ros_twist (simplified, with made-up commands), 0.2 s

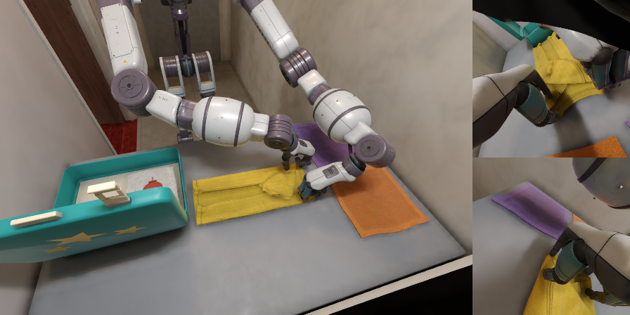R 658 284 23, -1 0 -100, 8 100 0, 22, tips 22 29 153, 23 88 154, 9 54 92. L 793 280 23, 0 0 -100, 8 100 0, 22, tips 21 -29 153, 22 -87 155, 9 -55 93. Base. Camera 1086 -107 690, -61 21 -76, 31 95 2

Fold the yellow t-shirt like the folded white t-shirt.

right_twist: {linear: {x: 0.000, y: 0.001, z: -0.005}, angular: {x: 0.00, y: 0.00, z: 0.00}}
right_gripper: {position: 0.022}
right_thumb: {thumb_x: 0.000, thumb_y: 0.000, thumb_z: 0.000}
right_index: {index_x: 0.000, index_y: 0.000, index_z: 0.000}
right_middle: {middle_x: 0.000, middle_y: 0.000, middle_z: 0.000}
left_twist: {linear: {x: -0.001, y: -0.001, z: -0.008}, angular: {x: 0.00, y: 0.00, z: 0.00}}
left_gripper: {position: 0.022}
left_thumb: {thumb_x: 0.000, thumb_y: 0.000, thumb_z: 0.000}
left_index: {index_x: 0.000, index_y: 0.000, index_z: 0.000}
left_middle: {middle_x: 0.000, middle_y: 0.000, middle_z: 0.000}
cmd_vel: {linear: {x: 0.000, y: 0.000}, angular: {z: 0.00}}
